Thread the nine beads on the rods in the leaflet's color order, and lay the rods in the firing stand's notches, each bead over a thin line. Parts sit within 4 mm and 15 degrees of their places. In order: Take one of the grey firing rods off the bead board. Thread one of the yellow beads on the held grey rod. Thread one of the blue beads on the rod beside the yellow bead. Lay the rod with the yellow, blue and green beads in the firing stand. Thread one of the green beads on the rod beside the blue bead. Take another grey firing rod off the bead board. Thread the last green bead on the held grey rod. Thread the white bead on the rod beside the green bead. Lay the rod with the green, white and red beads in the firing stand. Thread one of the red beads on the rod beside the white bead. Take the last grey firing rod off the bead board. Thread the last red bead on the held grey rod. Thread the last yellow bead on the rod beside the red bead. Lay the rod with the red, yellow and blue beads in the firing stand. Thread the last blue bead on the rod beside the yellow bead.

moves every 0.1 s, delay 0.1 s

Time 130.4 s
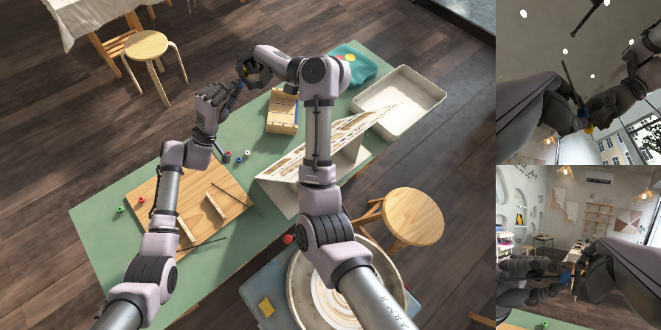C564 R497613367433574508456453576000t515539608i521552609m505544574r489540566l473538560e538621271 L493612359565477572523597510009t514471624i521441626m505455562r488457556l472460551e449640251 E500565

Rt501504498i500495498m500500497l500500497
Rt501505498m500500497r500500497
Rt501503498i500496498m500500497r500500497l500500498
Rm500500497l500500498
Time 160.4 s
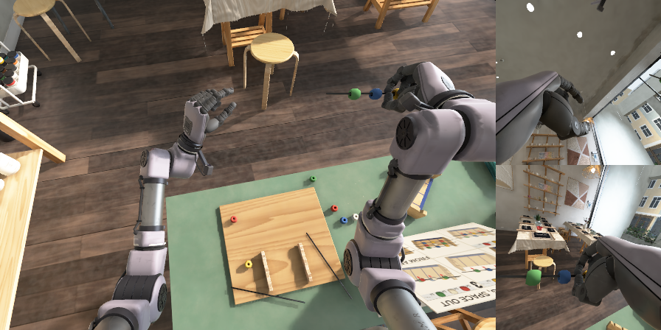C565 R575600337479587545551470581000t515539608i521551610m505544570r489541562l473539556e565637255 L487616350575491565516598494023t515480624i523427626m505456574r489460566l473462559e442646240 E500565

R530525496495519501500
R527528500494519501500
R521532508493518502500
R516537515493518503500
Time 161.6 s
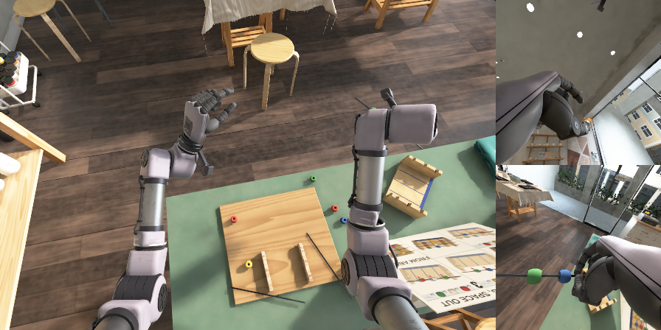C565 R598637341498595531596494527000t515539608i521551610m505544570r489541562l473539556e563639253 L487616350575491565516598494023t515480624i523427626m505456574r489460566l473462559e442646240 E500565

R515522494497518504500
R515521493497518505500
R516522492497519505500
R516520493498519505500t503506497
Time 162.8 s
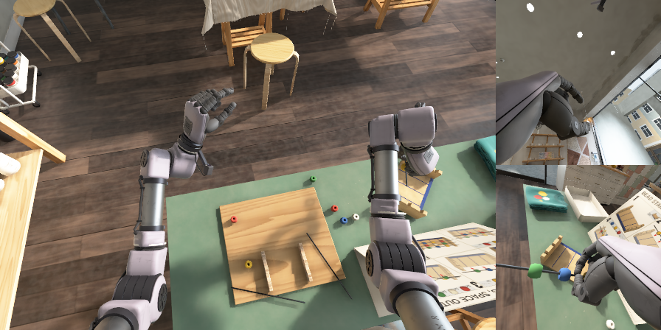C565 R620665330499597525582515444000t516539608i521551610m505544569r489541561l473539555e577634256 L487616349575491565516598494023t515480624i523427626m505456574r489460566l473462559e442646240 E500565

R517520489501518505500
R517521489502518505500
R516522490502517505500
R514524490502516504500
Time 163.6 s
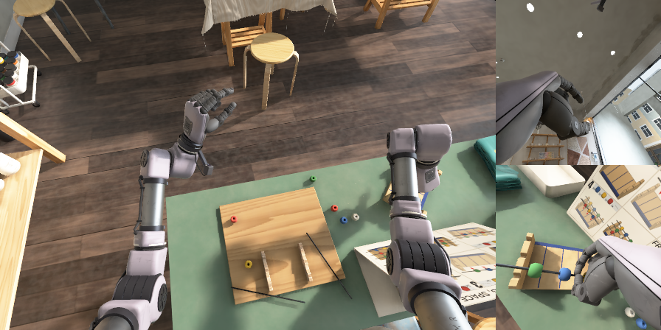C565 R630683324499596529551526418000t516539608i521551610m505544570r489541562l473539556e584631256 L487616350575491565516598494023t515480624i523427626m505456574r489460566l473462559e442646240 E500565

hold
hold
Rm500500499r500500499l500500499
hold
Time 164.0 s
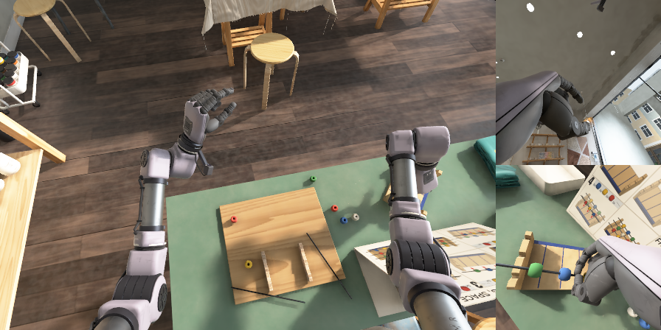C565 R630683324500596530551526418000t516539608i521551610m505544570r489541562l473539556e584631256 L487616350575491565516598494023t515480624i523427626m505456574r489460566l473462559e442646240 E500565

hold
Rm500500499r500500499l500500499
hold
hold
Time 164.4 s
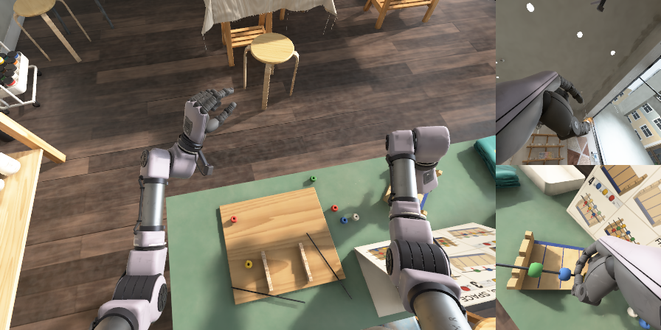C565 R630683324500596530551526418000t516539608i521551610m505544568r489541561l473539555e584631256 L487616350575491565516598494023t515480624i523427626m505456574r489460566l473462559e442646240 E500565

hold
hold
hold
hold
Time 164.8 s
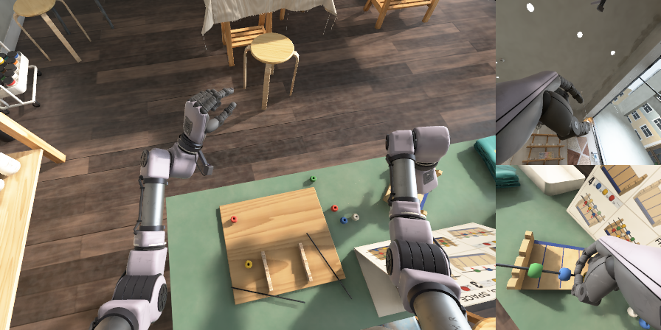C565 R630683324500596530551526418000t516539608i521551610m505544568r488541560l473539554e584631256 L487616350575491565516598494023t515480624i523427626m505456574r489460566l473462559e442646240 E500565

hold
hold
hold
hold
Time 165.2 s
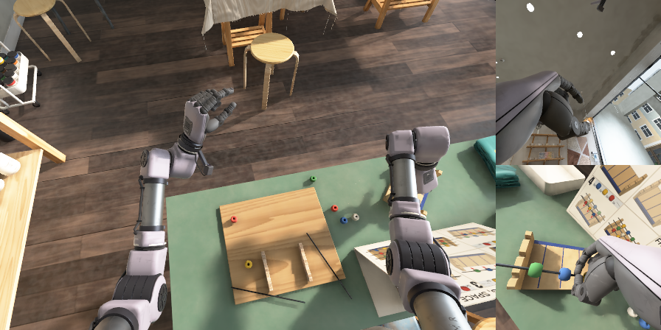C565 R630683324500596530551526418000t516539608i521551610m505544568r488541560l473539554e584631256 L487616350575491565516598494023t515480624i523427626m505456574r489460566l473462559e442646240 E500565

hold
hold
hold
hold
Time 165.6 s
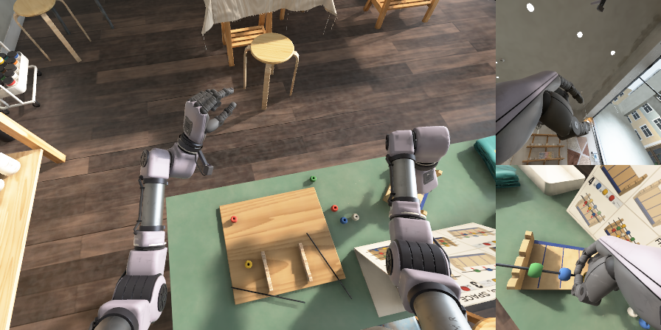C565 R630683324500596530551526418000t516539608i521551610m505544568r488541560l473539554e584631256 L487616350575491565516598494023t515480624i523427626m505456574r489460566l473462559e442646240 E500565

hold
hold
hold
hold
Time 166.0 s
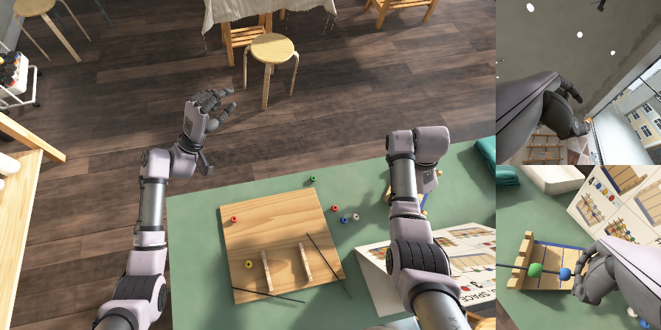C565 R630683324500596530551526418000t516539608i521551610m505544568r488541560l473539554e584631256 L487616350575491565516598494023t515480624i523427626m505456574r489460566l473462559e442646240 E500565

hold
hold
R500502501497499502500
R499505501494497504500
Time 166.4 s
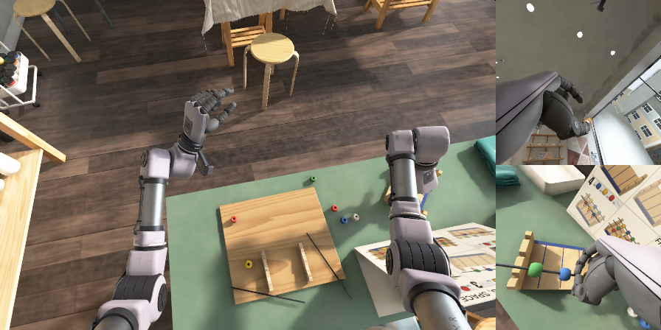C565 R630684324499596529551525418000t516539608i521551610m505544568r488541560l473539554e584630257 L487616350575491565516598494023t515480624i523427626m505456574r489460566l473462559e442646240 E500565

R499506502493497505500
R499507501493497505500
R499508500495498504500
R499510500496498502500t501505498
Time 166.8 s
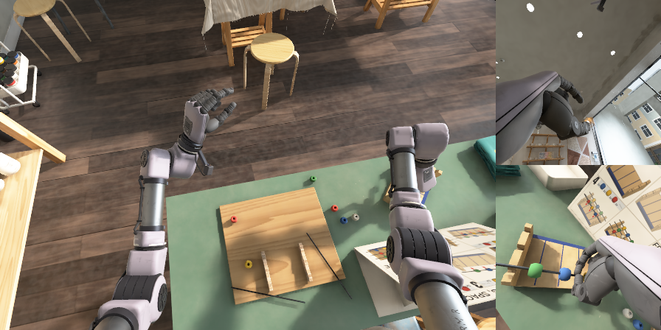C565 R630687324491598519553521418000t516539608i521551610m505544568r488541560l473539554e583625263 L487616350575491566516598495023t515480624i523427626m505456574r489460566l473462559e442646240 E500565

R499512499498499501500
R499510500
R500507500t501505497
hold
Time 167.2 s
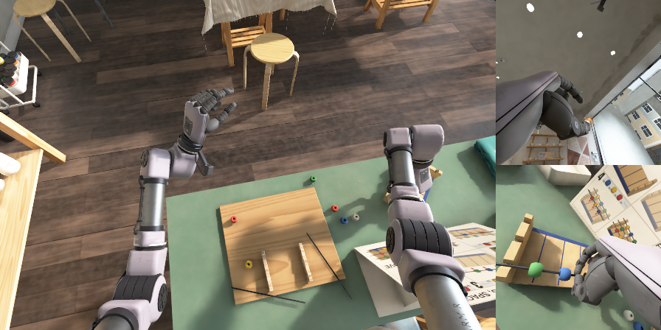C565 R629691323490598517554520418000t516539608i521551610m505544568r488541560l473539554e582623266 L487616349575491565516598494023t515480624i523427626m505456574r489460566l473462559e442646240 E500565

R500500500500500500500
hold
R500500500
Rt501503498i500497498
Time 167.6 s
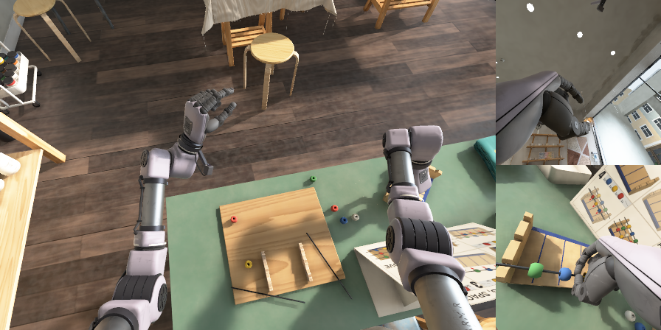C565 R629691323490598517554520418000t515539608i521551610m505544568r488541560l473539554e582623266 L487616350575491565516598494023t515480624i523427626m505456574r489460566l473462559e442646240 E500565

Rt500501500i500499500
Rt500499500i500501500
hold
Rt500499500i500501500
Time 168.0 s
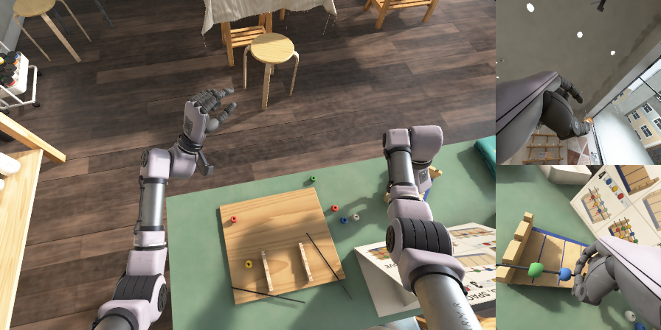C565 R629691324490598517554520418000t515538608i521551610m505544568r488541560l473539554e582623266 L487616350575491565516598494023t515480624i523427626m505456574r489460566l473462559e442646240 E500565

Rt500498500i500502500
Rt500496500i500504500
Rt500493500i501509500m500500502r500500502l500499502
Rm500500504r500499504l500499503
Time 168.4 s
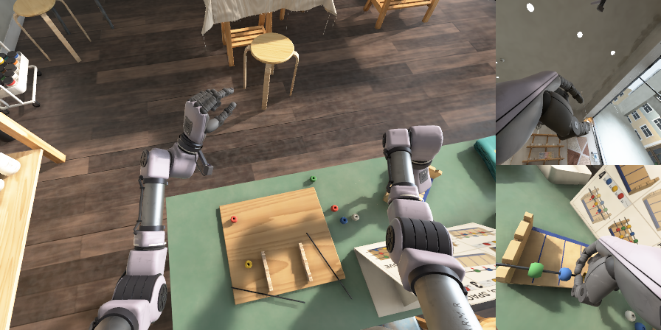C565 R629691323490598517554520418000t515536608i521553610m505544568r488541560l473539554e582623266 L487616350575491565516598494023t515480624i523427626m505456574r489460566l473462559e442646240 E500565

Rt500497500m500500505r500499504l500499504
Rt501500500i500501500m500500504r500499503
Rt500501500r500500502l500500502
R500498500
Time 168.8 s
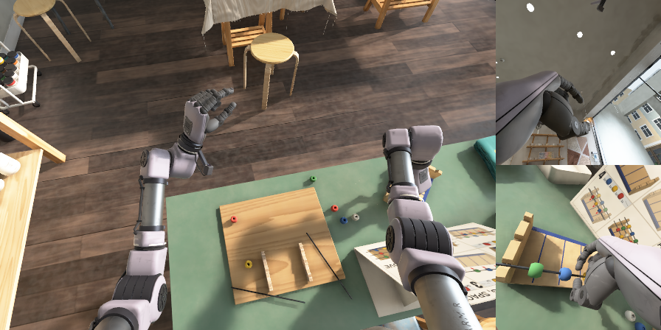C565 R629691324490598517554520418006t516532608i522561610m505544573r489540565l473538559e582623266 L487616350575491565516598494023t515480624i523427626m505456574r489460566l473462559e442646240 E500565

R501491499
R503483499r500500501
R503473498
R502466499
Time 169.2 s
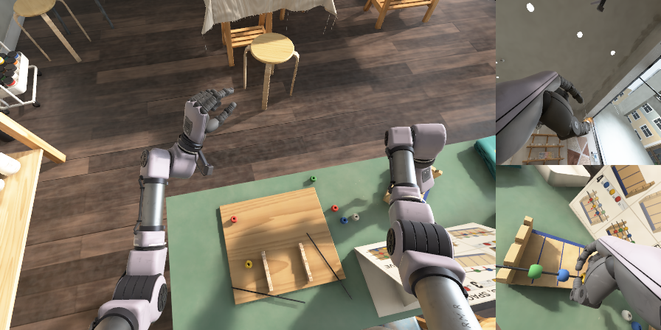C565 R630686323490598517554520418005t515532608i522560610m505544574r489540566l473538559e584624263 L487616349575491565516598494023t515480624i523427626m505456574r489460566l473462559e442646240 E500565

R500466500
R499475500
R500486499
hold
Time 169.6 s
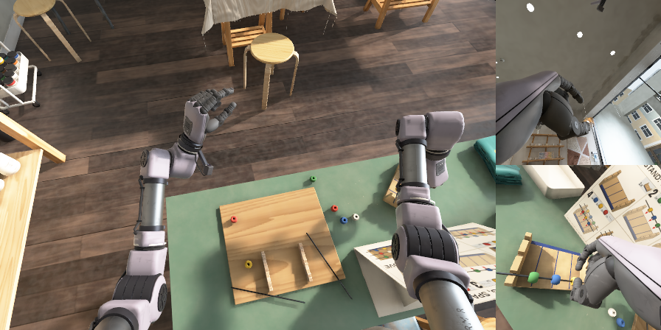C565 R630674323490598517554520418005t515532608i522560610m505544574r489540566l473538559e586625262 L487616350575491565516598495023t515480624i523427626m505456574r489460566l473462559e442646240 E500565

R500500500
hold
hold
hold
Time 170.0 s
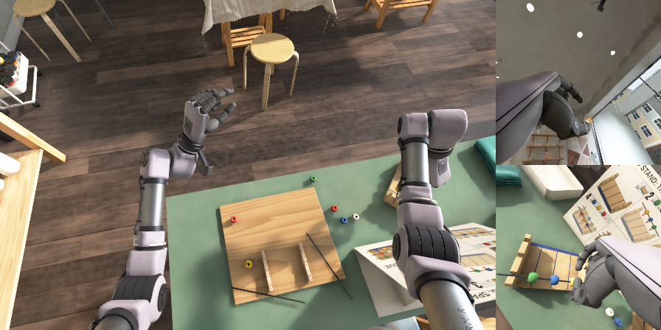C565 R630673323490598517554520418005t515532608i522560610m505544574r489540566l473538559e586625262 L487616350575491565516598495023t515480624i523427626m505456574r489460566l473462559e442646240 E500565

hold
hold
hold
hold
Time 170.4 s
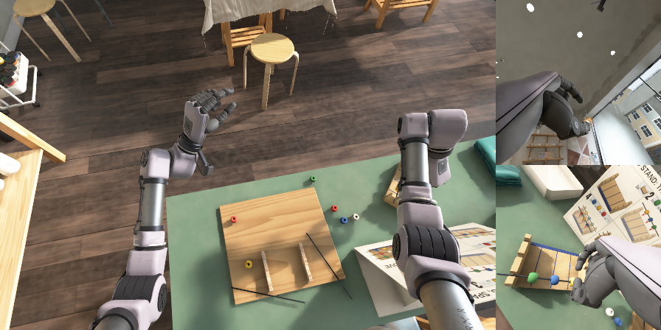C565 R630673323490598517554520418005t515532608i522560610m505544574r489540566l473538559e586625262 L487616350575491565516598494023t515480624i523427626m505456574r489460566l473462559e442646240 E500565

hold
hold
hold
hold
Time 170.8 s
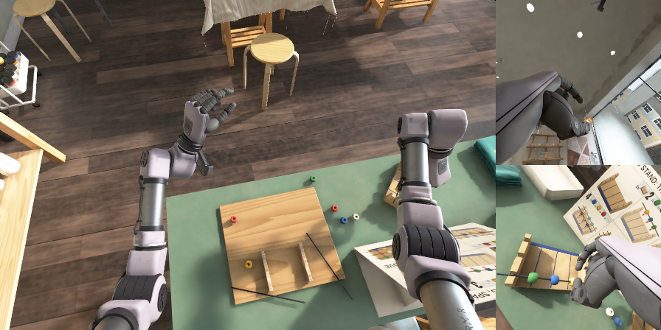C565 R630673323490598517554520418005t515532608i522560610m505544574r489540566l473538559e586625262 L487616350575491565516598494023t515480624i523427626m505456574r489460566l473462559e442646240 E500565

hold
hold
hold
hold
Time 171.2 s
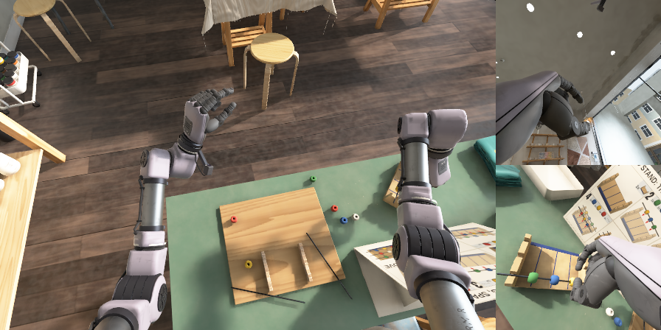C565 R630673323490598517554520418005t515532608i522560610m505544574r489540566l473538559e586625262 L487616350575491565516598494023t515480624i523427626m505456574r489460566l473462559e442646240 E500565

hold
hold
hold
hold
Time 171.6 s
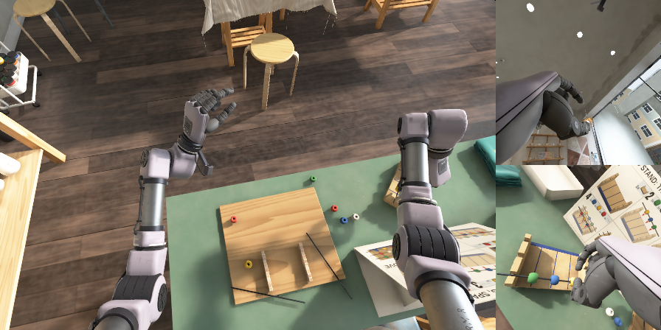C565 R630673323490598517554520418005t515532608i522560610m505544574r489540566l473538559e586625262 L487616350575491565516598494023t515480624i523427626m505456574r489460566l473462559e442646240 E500565

hold
hold
hold
hold
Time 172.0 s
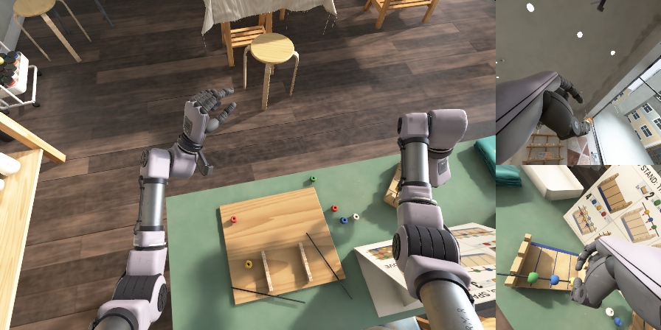C565 R630673323490598517554520418005t515532608i522560610m505544574r489540566l473538559e586625262 L487616350575491565516598494023t515480624i523427626m505456574r489460566l473462559e442646240 E500565

hold
hold
hold
hold
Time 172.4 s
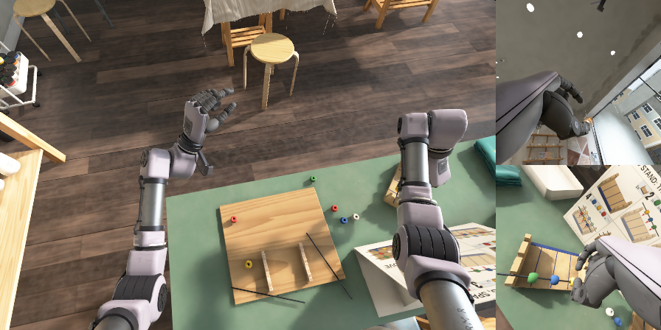C565 R630673323490598517554520418005t515532608i522560610m505544574r489540566l473538559e586625262 L487616350575491565516598495023t515480624i523427626m505456574r489460566l473462559e442646240 E500565

hold
hold
R494499505500495500500
R487497510501490499500
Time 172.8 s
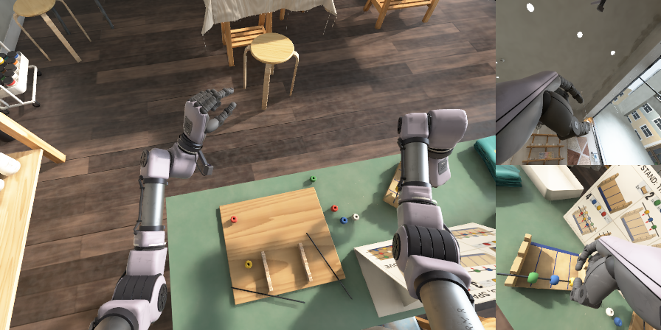C565 R630673323490598517554520418005t515532608i522560610m505544574r489540566l473538559e585625262 L487616350575491565516598494023t515480624i523427626m505456574r489460566l473462559e442646240 E500565

R480496514501485498500
R476496515501482498500
R475495516501481498500
R475495516502481498500
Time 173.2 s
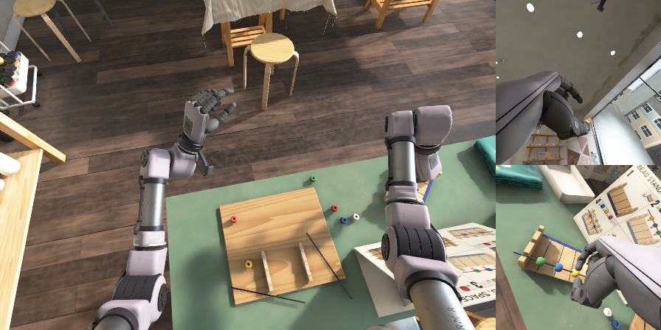C565 R621672329488598515572519433005t515532608i522560610m505544574r489540566l473538559e578628262 L487616350575491565516598495023t515480624i523427626m505456574r489460566l473462559e442646240 E500565

R474495514501481498500
R474495512501481498500
R475495511501481498500
R475495510501481498500
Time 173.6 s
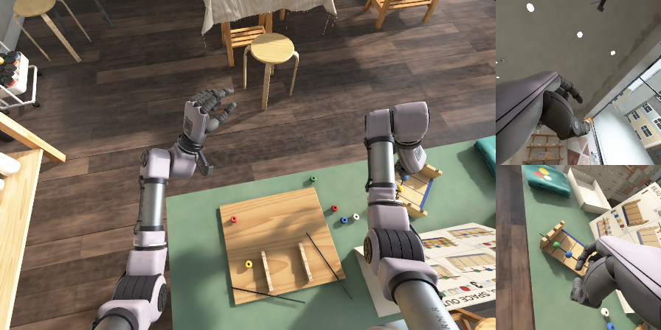C565 R610669334487598514588518456005t515532608i522560610m505544574r489540566l473538559e570631261 L487616350575491565516598495023t515480624i523427626m505456574r489460566l473462559e442646240 E500565

R475495509500482498500
R476495507500482498500
R477495506500481498500
R477496504500481498500
